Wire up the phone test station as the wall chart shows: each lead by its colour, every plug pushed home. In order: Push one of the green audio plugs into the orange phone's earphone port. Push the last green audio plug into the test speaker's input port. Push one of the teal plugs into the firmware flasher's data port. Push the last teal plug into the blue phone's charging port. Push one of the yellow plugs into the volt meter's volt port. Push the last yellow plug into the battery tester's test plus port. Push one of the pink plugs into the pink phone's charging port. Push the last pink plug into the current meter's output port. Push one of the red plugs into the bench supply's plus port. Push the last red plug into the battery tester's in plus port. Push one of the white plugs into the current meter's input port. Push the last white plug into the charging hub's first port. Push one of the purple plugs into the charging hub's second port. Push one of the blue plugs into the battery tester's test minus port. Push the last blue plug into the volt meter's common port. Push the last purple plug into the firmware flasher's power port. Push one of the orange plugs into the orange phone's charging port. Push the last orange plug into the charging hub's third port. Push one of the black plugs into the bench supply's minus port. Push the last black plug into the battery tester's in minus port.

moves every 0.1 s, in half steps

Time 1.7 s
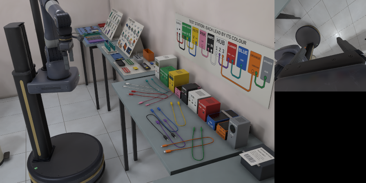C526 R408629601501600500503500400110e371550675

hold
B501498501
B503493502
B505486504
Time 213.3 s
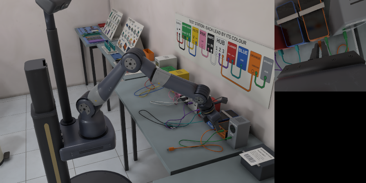C526 R593696539542589516533501406011e494608555

R524500509503500489500
R523498507500500500500
R516496504496500509500
R515498505498500501500
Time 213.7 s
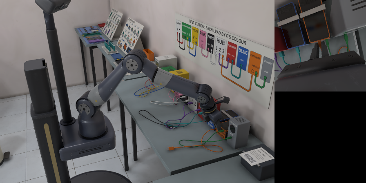C526 R594696540539591515534501406011e496610555

R515500505503500489500
hold
hold
hold
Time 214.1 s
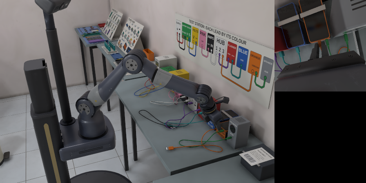C526 R594696540541590516534501406011e495610555

hold
R505498501
R497500499
R495498499
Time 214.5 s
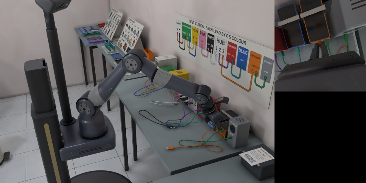C526 R594696540543589516534501406011e495609555

hold
hold
hold
hold
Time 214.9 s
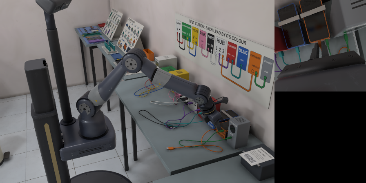C526 R594696540544589516534501406011e494609555

R497498499500500500510
R495498499500500500507
hold
R496486498
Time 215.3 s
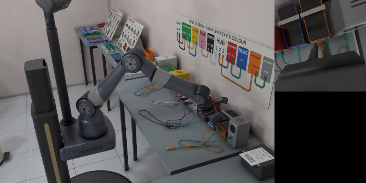C526 R593696539544588516534501406018e494609555

R495470499
R480454493500508500500
R460442487500518500500
R450454483500536500500
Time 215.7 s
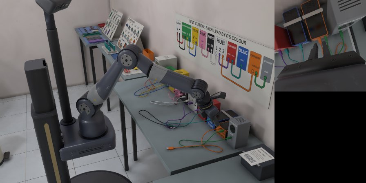C526 R589687538545588514528501404018e488603556

R451478485500554500500
R455492487498564501500
R457496486498568501500
R460498487501570502500
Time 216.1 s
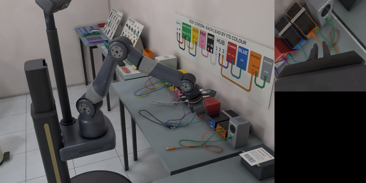C526 R579684535545589492483500401018e479595561

R460498487501572502503
R462498488500572500500
R465500488500572500500
R467498487501572502500
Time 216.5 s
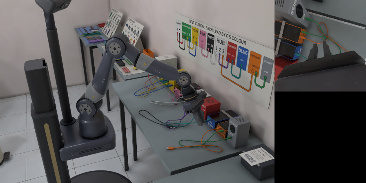C526 R571684532535589471435501424021e476594565

R467498487501572502500
R467500487500572500500
R465500488502572499500
R465500488502572499500
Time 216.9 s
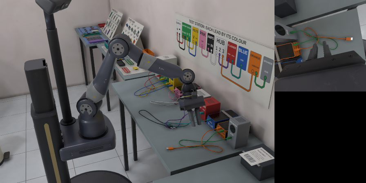C526 R564684529514590458405501469021e479595567

R467498487500572500500
R467498487500572500500
R465498488502572499503
R464500487502572499500
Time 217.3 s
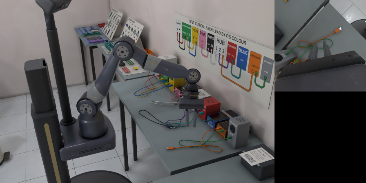C526 R557684527491590458403501522024e484598566

R464500487502572499500
R465500488500570500500
R462498488500570500500
R460500487502570499500
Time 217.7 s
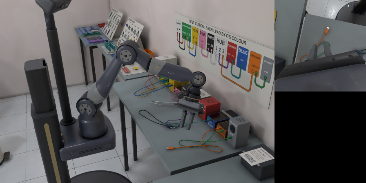C526 R549684524471590469428501569024e488602561

R459500485502570499500
R457504486499568498500
R454510486499568498503
R457526486500552500500
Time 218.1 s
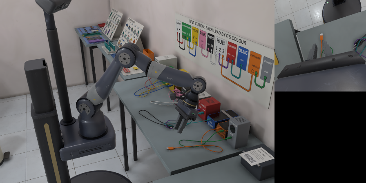C526 R540685521460591488473501596024e487603555

R462548488500530500500
R477552493500512500500
R489540497
R497522499
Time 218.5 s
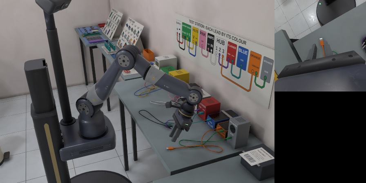C526 R535695519459591494487501599027e488604552

hold
hold
R498510501500504500500
R498522501500506500500
